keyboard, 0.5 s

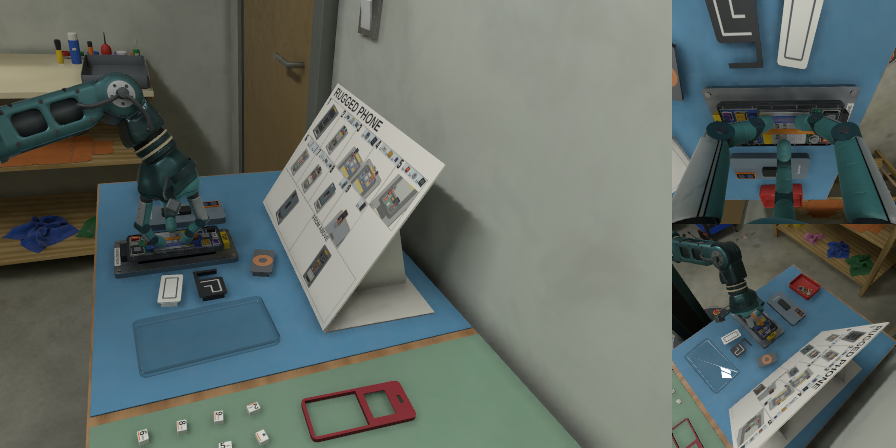R -242 449 708, -5 99 12, -99 -6 15, 29, tips 0 -23 152, 20 12 152, -20 12 153. Base. Camera 498, 5 49 87, 100 -9 0

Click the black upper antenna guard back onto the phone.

> a1 r6 index -1 0 0
